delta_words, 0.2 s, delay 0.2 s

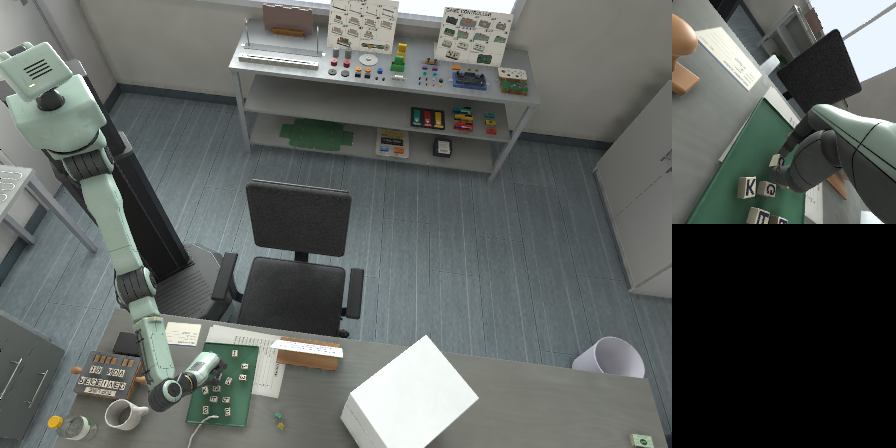R -335 1463 328, 32 94 -7, 21 0 98, 7, tips 19 37 149, 21 73 150, 8 53 81, -13 49 71. Base. Camera 1500, 4 84 55, 100 -5 0

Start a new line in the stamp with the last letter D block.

R left 38 up 39 near 22 cw 15 close 7t501515496i502487496m500500496r500501496 B500500500
